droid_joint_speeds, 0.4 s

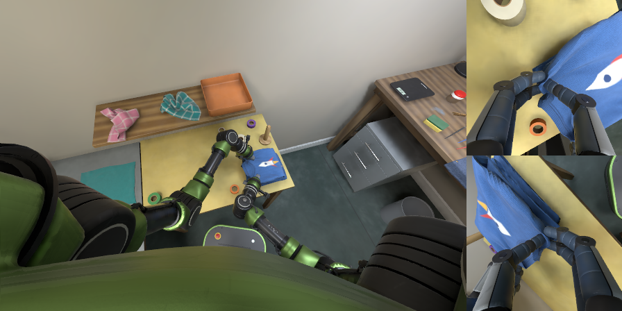R joints -53 -16 97 -70 -71 -85, 397 -63 86, 45 -13 -88, -82 33 -47, 0, tips 0 -6 142, 12 8 145, -12 7 144. L joints -17 10 78 44 -77 82, 534 -3 88, 20 -11 -97, -26 -96 5, 0, tips 0 7 142, 12 -7 144, -12 -7 144. Torso joints 750. Base. Camera 96 8 956, 45 6 -89, 13 -99 0

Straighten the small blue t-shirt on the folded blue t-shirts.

[-0.01, -0.03, -0.02, -0.02, 0.02, 0.08, 1.00, 0.000, -0.008, 0.006, 0.000, 0.007, 0.005, 0.000, 0.007, 0.005, -0.02, 0.00, -0.04, 0.00, 0.04, -0.01, 1.00, 0.000, 0.008, 0.006, 0.000, -0.009, 0.005, 0.000, -0.006, 0.004, 0.000, 0.000, 0.000, 0.000]
